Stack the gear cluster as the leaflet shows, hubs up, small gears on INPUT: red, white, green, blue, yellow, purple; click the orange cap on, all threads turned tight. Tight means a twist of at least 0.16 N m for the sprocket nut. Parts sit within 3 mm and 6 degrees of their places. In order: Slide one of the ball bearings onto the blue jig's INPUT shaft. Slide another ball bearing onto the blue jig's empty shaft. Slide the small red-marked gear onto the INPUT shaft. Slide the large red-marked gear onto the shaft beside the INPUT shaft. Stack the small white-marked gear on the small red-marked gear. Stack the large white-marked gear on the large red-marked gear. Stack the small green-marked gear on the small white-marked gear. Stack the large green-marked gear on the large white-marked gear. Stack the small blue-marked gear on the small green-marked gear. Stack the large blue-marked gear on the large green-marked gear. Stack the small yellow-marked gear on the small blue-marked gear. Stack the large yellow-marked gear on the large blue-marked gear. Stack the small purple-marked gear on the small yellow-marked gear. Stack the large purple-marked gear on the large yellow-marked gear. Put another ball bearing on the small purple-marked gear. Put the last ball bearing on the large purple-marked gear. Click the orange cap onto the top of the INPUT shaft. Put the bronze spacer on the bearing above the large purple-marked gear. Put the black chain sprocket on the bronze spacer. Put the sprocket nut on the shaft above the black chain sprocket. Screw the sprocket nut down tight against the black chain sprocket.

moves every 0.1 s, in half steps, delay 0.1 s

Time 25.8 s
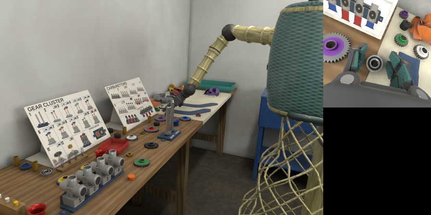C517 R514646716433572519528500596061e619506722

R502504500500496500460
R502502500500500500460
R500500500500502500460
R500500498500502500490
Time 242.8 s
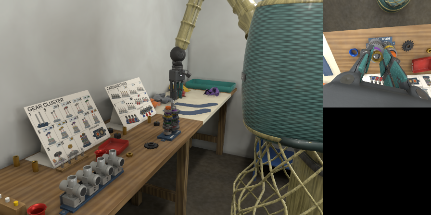C517 R526594616500600500428500430027e566423620

Re500500500
hold
hold
R491500507
R482502517
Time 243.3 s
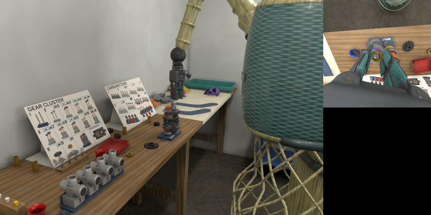C517 R526594617500600500428500430027e566424621

R477508522
R475514524
R484518515
R494518503
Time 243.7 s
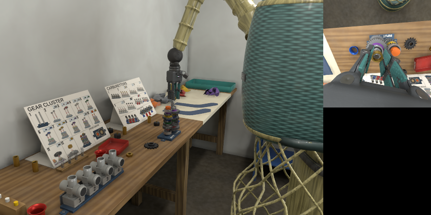C517 R521597622500600500428500430027e566428626

R499518496
R501518496
R500522498
R500528500
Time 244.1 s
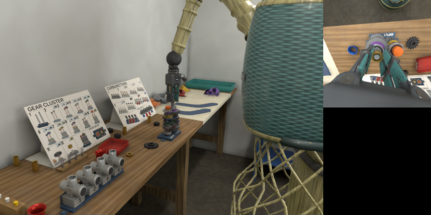C517 R521601621500600501428500430027e560430624

R500530500
R500524498
R500512498
R502504498500500502510
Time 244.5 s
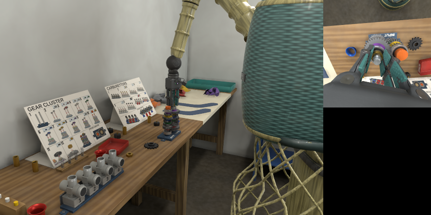C517 R520607622500600500428500430027e555434624

hold
R500502500
hold
hold
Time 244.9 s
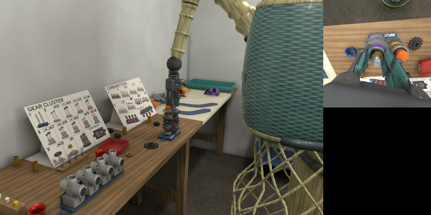C517 R521607622499600500428500430037e554434624

hold
hold
R500486498
R500470498502500498500
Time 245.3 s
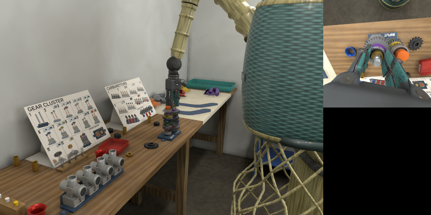C517 R520606622499600500428500430037e555433624

R502450500
R502438498
R501446496
R497466490500496500512
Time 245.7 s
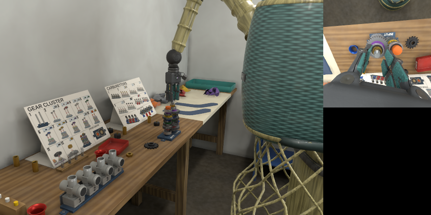C517 R521595621500600501428501430037e567427625

R485482478500486500500
R475492465500476500500
R469496452500468500500
R465500445500464500500
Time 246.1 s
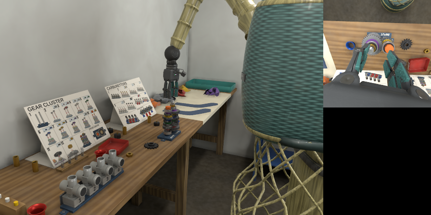C517 R516593615500600501441501420049e567426624

R463504441500464500500
R463510441500462500500
R463514441498462500500
R463518443498462500500
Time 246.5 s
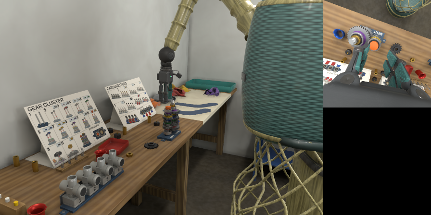C517 R508595602500600501465501406049e558429621

R465520445500464500500e449522483
R468524446500466500500e446522478
R470528452498470500500e449526481
R476536463498476500500e449528481
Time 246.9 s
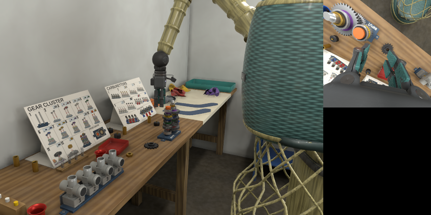C517 R500600591500600501491501400049e546434617

R481558470498480500500e433540474
R481580468500480500500e413554461
R479594467500480500500e401562446
R479600465498478502500e399568436
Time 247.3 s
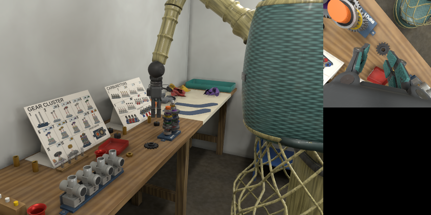C517 R496616584501600501506501400049e528445609

R481594466498480502500e409570433
R486586472500482500500
R487570478500486500500
R489554481500488502500
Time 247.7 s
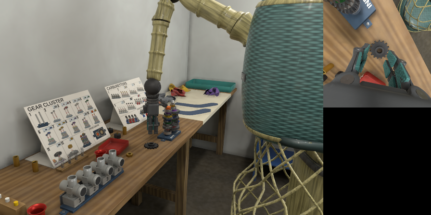C517 R492635578501600501520501402049e512460597

R492534487500492502500
R497518492500496500500
R498506498
R500504502
